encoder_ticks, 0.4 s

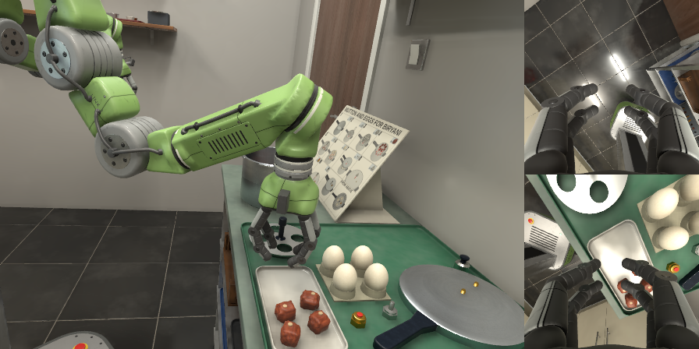R joints 65 5 20 92 114 162 109, 274 -558 91, 8 4 -100, 45 -90 0, 29, tips 18 -22 147, 18 23 147, -18 22 146, -18 -22 146. L joints 33 -18 80 56 133 134 -153, 465 435 193, 19 7 -98, 33 -94 0, 40, tips 18 28 147, 18 -28 146, -18 -28 146, -18 28 146. Torso joints 791. Base. Camera -147 -869 409, 70 63 -33, 69 -72 10
2788,2110,2278,3092,3344,3887,3290,29,18,-22,147,18,23,147,-18,22,146,-18,-22,146,2428,1842,2961,2679,3560,3577,310,40,18,28,147,18,-28,146,-18,-28,146,-18,28,146,791,0,0,2048

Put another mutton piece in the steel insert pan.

2839,2166,2157,3155,3409,3804,3602,29,18,-22,147,18,23,146,-18,22,146,-18,-22,146,2427,1842,2961,2680,3560,3576,310,40,18,28,147,18,-28,147,-18,-28,147,-18,28,147,791,0,0,2048
